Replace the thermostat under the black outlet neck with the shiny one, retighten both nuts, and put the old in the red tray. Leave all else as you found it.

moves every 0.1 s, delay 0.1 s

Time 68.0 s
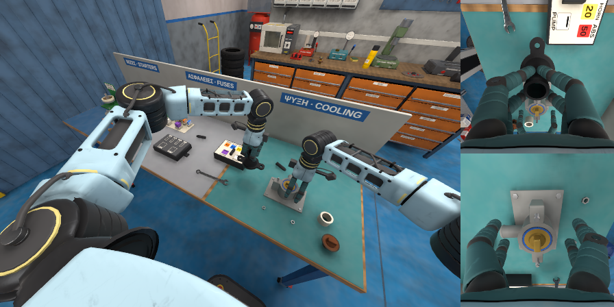C546 R557627333500600500451500413110t519437632i519562632m481559633r481440633e585558262 L515609357500600500549500587001t520507630i519490630m481486630r481513630e443543331 E529546

hold
R502498497t500506500i500494500m500494500r500505500e499496502
R510491493t500513500i500488500m500488500r500512500
R521483487t500512500i500488500m500488500 L502499497
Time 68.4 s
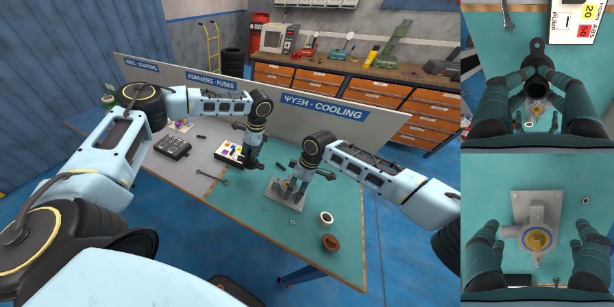C546 R558627333500600500451500413108t519438631i519563631m481562631r481437631e585558262 L515609357500600500549500587001t520507630i519490630m481486630r481513630e443543331 E529546

R534482480t500512500i500489500m500489500r500511500 L515499490
R544487474t500512497i500489499m500489499r500511499 L530499482
R550493470t500512492i500489496m500489494r500511497 L541500476
R550496470t500515485i500489490m500488488r500511491 L545500473
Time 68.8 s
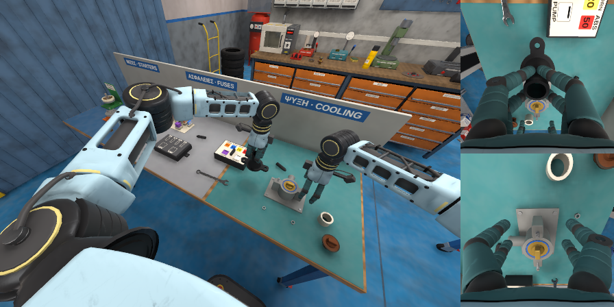C546 R569622327500600501451501413077t519455630i519548631m481547631r481452631e594555256 L521609354500600500549500587001t520507630i519490630m481486630r481513630e447544330 E529546

R535497479t500506491i500484484m500485484r500516484 L544500473
R518498488t500505493i500494491m500494492r500506491 L543500473
R504499496t500505495i500495493m500494494r500505493 L542499474e542501489
Rt500502498i500500499m500501500r500500498e498497503 L542500474e543501486
